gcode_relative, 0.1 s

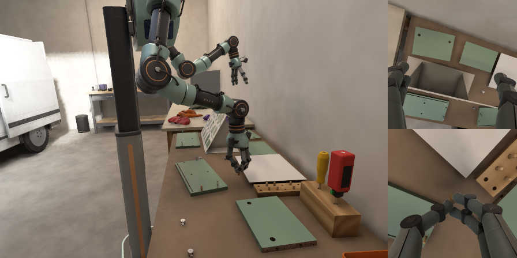R 273 -367 83, 3 -3 -100, 46 -89 4, 0, tips 0 -8 145, 12 8 147, -12 2 144. L 575 160 374, 21 -9 -97, -3 -100 9, 126, tips 0 75 145, 12 -74 147, -12 -74 147. Base. Camera -124 -1085 458, 29 92 -25, 95 -31 -4

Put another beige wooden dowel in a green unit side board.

T1 G91 G1 X-10.4 Y20.7 Z1.0 A-0.3 B-0.7 C0.8 S0.0
T1 M100 (thumb) 0.0 -1.0 0.3
T1 M100 (index) 0.0 -1.1 -1.2
T2 G91 G1 X-0.2 Y0.3 Z0.0
